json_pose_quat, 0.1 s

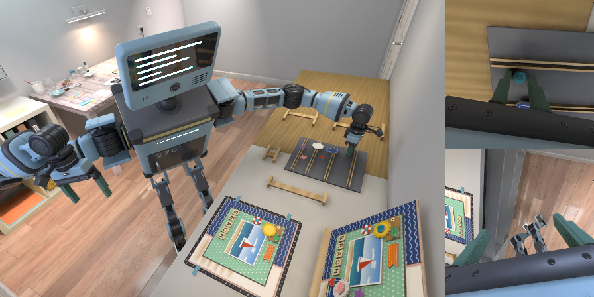R 302 -338 246, 22 13 -97, -48 -85 -22, 110. L 417 735 27, 0 1 -100, 39 -92 -1, 29. Base. Camera 958 -168 819, -71 32 -63, 46 89 -7
{"right": {"position": [0.302, -0.338, 0.246], "rotation": [0.090, -0.957, 0.260, -0.088], "gripper": 0.110}, "left": {"position": [0.417, 0.735, 0.027], "rotation": [0.003, -0.980, -0.200, 0.000], "gripper": 0.029}, "base": [0.000, 0.000, 0.000]}

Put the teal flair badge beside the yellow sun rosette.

{"left": {"position": [0.417, 0.735, 0.023]}}
